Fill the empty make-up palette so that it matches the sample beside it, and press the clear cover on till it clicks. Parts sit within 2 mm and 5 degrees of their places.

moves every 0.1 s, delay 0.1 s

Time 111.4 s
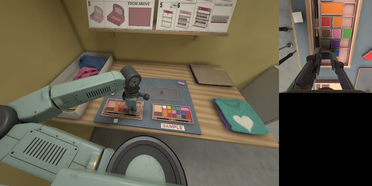C549 R491623323500600500512500599023e417558271

hold
R500500500
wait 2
R499503500499500500500
R499506500
R500506500
R500504500
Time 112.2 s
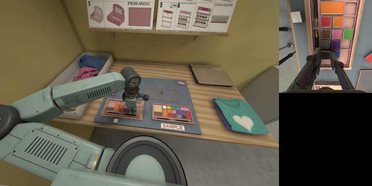C549 R491624323500600499512501599023e417558272

R500502500
R500501500
hold
hold
R500500500500500500510
R500500500500500500506
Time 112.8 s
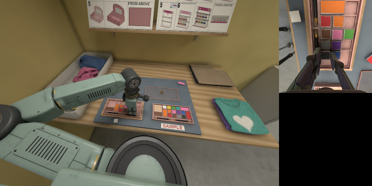C549 R491625323500600500512500599023e417559272

hold
hold
R500498500
R500490500
R500483501500500500536
